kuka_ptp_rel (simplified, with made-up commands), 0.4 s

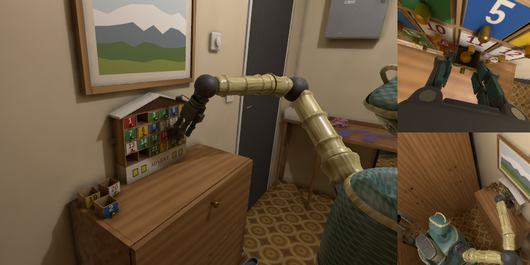R joints 145 45 59 107 -81 -81 71, 738 -241 151, 47 -15 -87, -30 -96 1, 49. Torso joints 387. Camera 368 634 468, 30 -90 -32, -94 -33 3

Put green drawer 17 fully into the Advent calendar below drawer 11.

PTP_REL {A1 -0.33, A2 -0.36, A3 -0.28, A4 -1.07, A5 -0.04, A6 0.37, A7 -0.73}
GRIP(37.2)
